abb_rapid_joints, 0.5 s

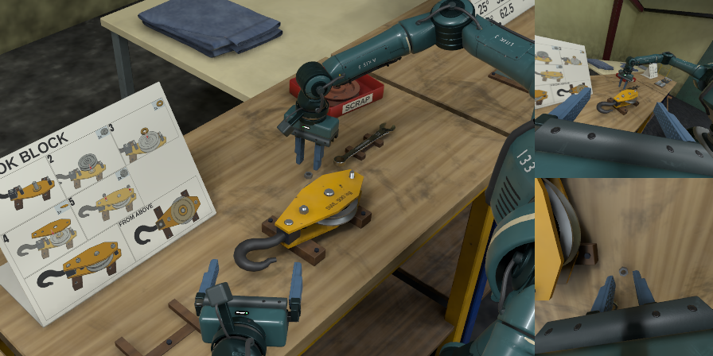R joints 97 33 -115 76 -80 70 -44, 555 -214 47, 2 -1 -100, 99 -10 2, 32. L joints 15 47 18 95 -53 86 -54, 438 320 261, 28 -96 -7, -95 -29 7, 110. Torso joints 413. Base. Camera 140 946 996, 31 -71 -63, -91 -40 0
T_ROB_R: MoveAbsJ [96.5,32.6,-115.0,75.6,-79.9,70.2,-43.9], vmax, fine, tool0;
T_ROB_R: g_MoveTo 31.9;
T_ROB_L: MoveAbsJ [14.5,47.3,17.8,95.1,-52.6,86.1,-54.3], vmax, fine, tool0;
T_ROB_L: g_MoveTo 110.0;
Set_torso [412.8];
Set_base [0.0,0.0,0.0];

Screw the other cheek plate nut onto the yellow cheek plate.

T_ROB_R: MoveAbsJ [96.0,32.7,-115.0,75.5,-80.2,69.7,-45.4], vmax, fine, tool0;
